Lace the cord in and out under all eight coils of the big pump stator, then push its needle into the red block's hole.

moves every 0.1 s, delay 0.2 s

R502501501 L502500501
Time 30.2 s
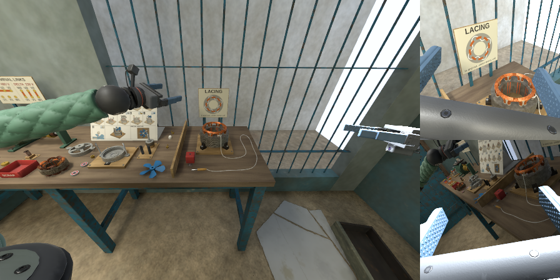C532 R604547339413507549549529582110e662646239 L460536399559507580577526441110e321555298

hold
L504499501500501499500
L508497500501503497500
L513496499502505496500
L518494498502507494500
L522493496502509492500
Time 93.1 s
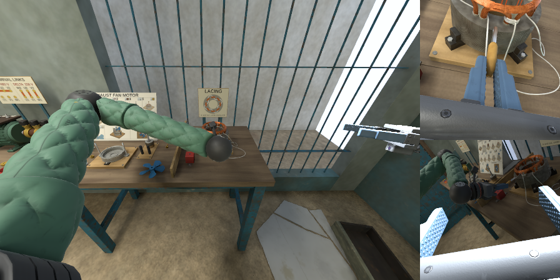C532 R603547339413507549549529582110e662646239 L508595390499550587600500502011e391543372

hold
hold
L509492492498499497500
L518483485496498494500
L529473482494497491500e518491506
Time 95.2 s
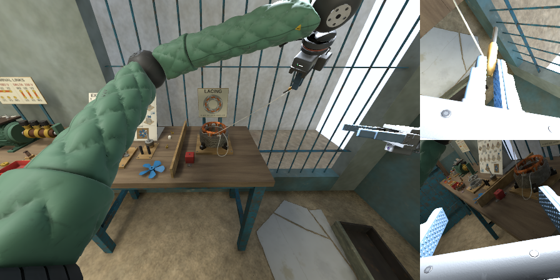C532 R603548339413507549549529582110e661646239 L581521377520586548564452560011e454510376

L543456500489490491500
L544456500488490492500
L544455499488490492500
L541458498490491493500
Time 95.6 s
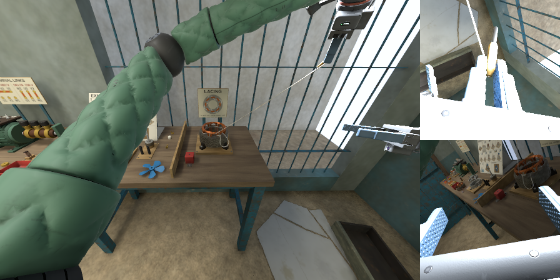C532 R603548339413507549549529582110e661646239 L602499377525591532545459579011e474502370

L536463499491491494500
L528470499492493496500
L522478499494495497500
L512489500
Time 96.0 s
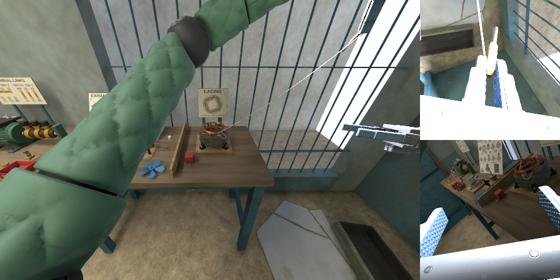C532 R602548339413507549549529582110e661646239 L615485377529593523533467588011e491495361

L504497500500499499500
hold
hold
hold
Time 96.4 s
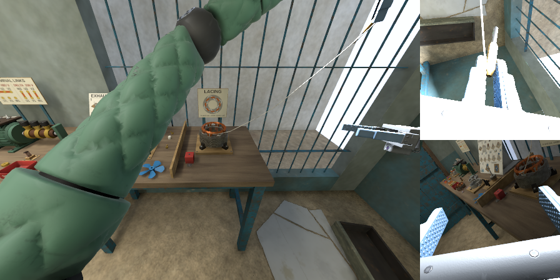C532 R602548340413507549549529582110e661646239 L617482378530593522530469590011e494494359

hold
L502500498
hold
hold
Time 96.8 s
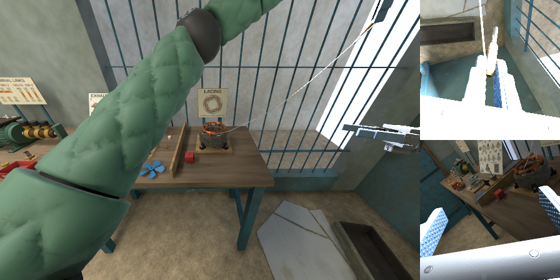C532 R602548339413507549549529582110e661646239 L618482377530593522531469590011e495494358

hold
hold
L503499498
L504498497
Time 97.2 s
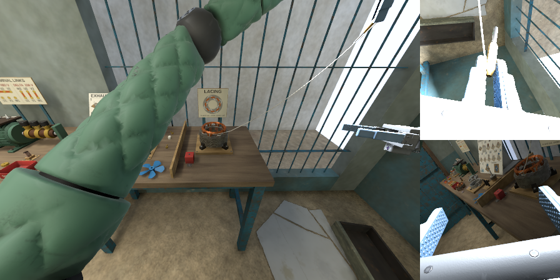C532 R602548339413507549549529582110e661646239 L618482377530593522531469590011e495494358

L505497497
L505496498
L504496498
L504497498
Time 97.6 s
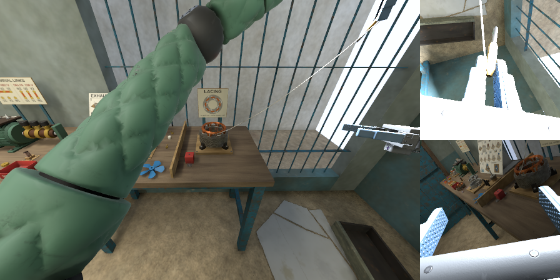C532 R602548339413507549549529582110e661646239 L619481377530593522531469590011e496493357

L504497498
L505497498
L505496497
L505496497
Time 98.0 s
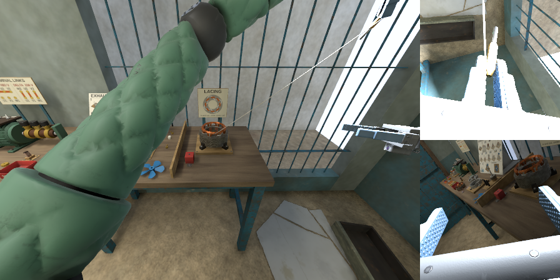C532 R602548339413507549549529582110e661646239 L621479376530593522531469590011e498492355

L505496498
L505496498
L500501499
hold
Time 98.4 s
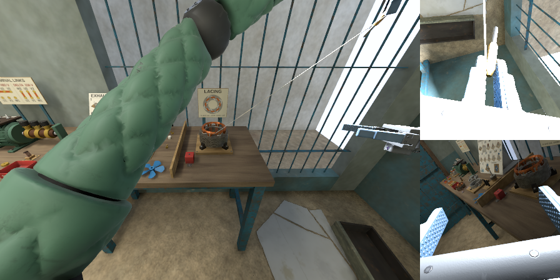C532 R602548339413507549549529582110e661646239 L622478376529593522531469590011e500490354

hold
hold
hold
hold
L492505498502506502500
